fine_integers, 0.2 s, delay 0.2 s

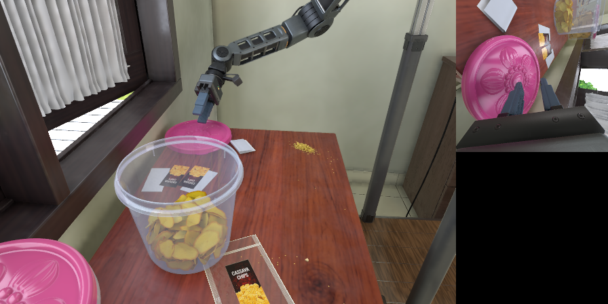R 789 61 815, 22 80 -56, 15 54 83, 36. Camera 604 922 1206, 10 -85 -51, -99 -10 -3
78899,6150,81491,3629,26393,14082,3571

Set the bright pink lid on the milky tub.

77087,-990,81403,3363,24160,17239,3571
